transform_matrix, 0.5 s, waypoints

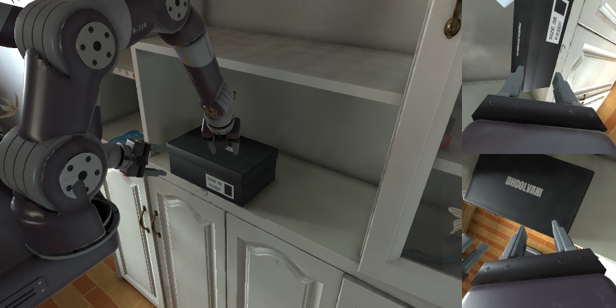R 548 -83 185, 45 27 -85, 53 -85 1, 52. L 447 67 134, 87 -15 -47, -48 0 -88, 60. Camera -90 -604 644, 68 53 -50, 61 -79 0
right matrix: 0.718 0.531 0.450 0.548 0.457 -0.847 0.271 -0.083 0.525 0.011 -0.851 0.185; gripper: 0.052
left matrix: -0.134 -0.475 0.870 0.447 -0.988 -0.005 -0.155 0.067 0.078 -0.880 -0.469 0.134; gripper: 0.060

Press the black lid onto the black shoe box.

right matrix: 0.725 0.533 0.437 0.495 0.459 -0.846 0.270 -0.119 0.514 0.004 -0.858 0.191; gripper: 0.070
left matrix: -0.133 -0.475 0.870 0.447 -0.988 -0.005 -0.154 0.066 0.078 -0.880 -0.469 0.134
